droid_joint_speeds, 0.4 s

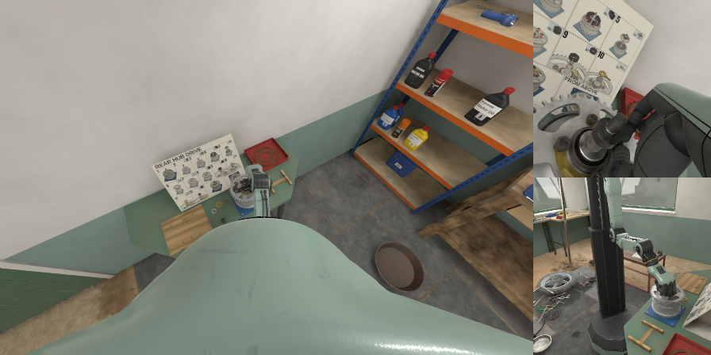R joints 0 1 99 7 -60 -11, 604 43 141, 8 2 -100, 98 16 8, 0, tips 22 43 129, 25 69 132, 8 54 77, -14 51 68. Torso joints 827. Base. Head -3 58. Camera 98 -4 992, 53 -3 -85, -5 -100 0

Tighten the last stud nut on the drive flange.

[0.08, 0.03, -0.01, 0.23, -0.08, -0.37, 1.00, -0.002, -0.024, 0.011, -0.003, 0.026, 0.013, 0.000, 0.000, 0.000, 0.000, 0.000, 0.000, 0.000, 0.000, 0.000, 0.000, 0.00, 0.00]
